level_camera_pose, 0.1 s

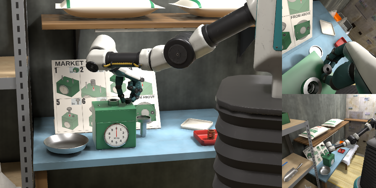R -43 450 1636, 0 100 1, 86 -1 51, 19, tips 15 30 124, 23 64 125, 6 64 124, -10 43 56, -22 42 51. Base. Camera 620, 0 26 97, 100 -1 0
R489613659500600501586499551019t500500500i500500500m500500500r500500500l500500500 B500500500

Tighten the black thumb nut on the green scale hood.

R489613659500600501585499552004t502512497i499493498m500496498r500499500l501500500
